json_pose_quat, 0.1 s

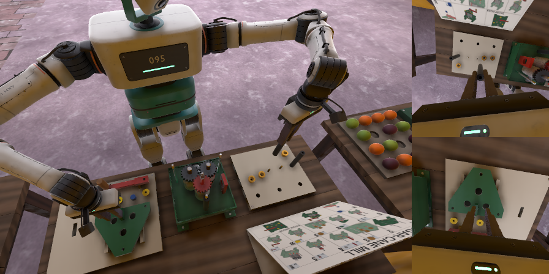R 436 -283 73, 0 0 -100, -10 -100 0, 28. L 448 335 260, 0 1 -100, 21 -98 -1, 19. Base. Camera 688 -46 760, -54 22 -81, 35 94 2
{"right": {"position": [0.436, -0.283, 0.073], "rotation": [0.001, -0.999, 0.049, 0.000], "gripper": 0.028}, "left": {"position": [0.448, 0.335, 0.260], "rotation": [0.003, -0.995, -0.104, 0.000], "gripper": 0.019}, "base": [0.000, 0.000, 0.000]}

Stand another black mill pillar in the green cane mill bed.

{"left": {"position": [0.441, 0.286, 0.276], "rotation": [0.001, -0.989, -0.148, 0.003], "gripper": 0.000}}
